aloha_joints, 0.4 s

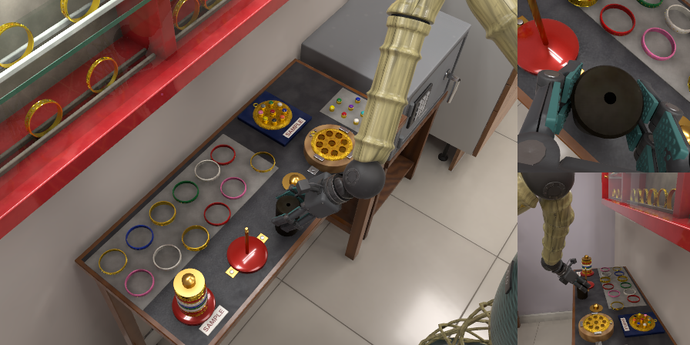R joints 125 30 36 134 34 53 119, 661 -96 67, 67 11 -74, 17 -99 0, 56. Torso joints 595. Base. Camera 480 608 1193, 20 -56 -80, -94 -34 0
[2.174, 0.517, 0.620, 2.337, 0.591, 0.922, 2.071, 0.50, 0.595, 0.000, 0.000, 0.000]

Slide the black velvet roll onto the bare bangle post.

[2.199, 0.516, 0.618, 2.342, 0.611, 0.912, 2.065, 0.45, 0.595, 0.000, 0.000, 0.000]
